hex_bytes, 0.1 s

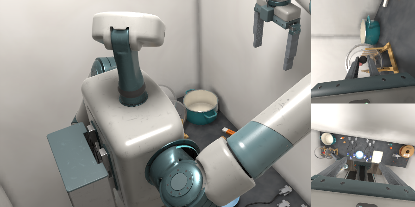R 278 670 962, 0 100 0, 42 0 -91, 128. L -33 1211 1274, 12 22 97, 11 97 -23, 29. Camera 1337, -6 65 76, 100 9 0

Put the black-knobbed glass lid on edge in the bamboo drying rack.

8008008008008008000007F882C8127EB7FC7F5FF5
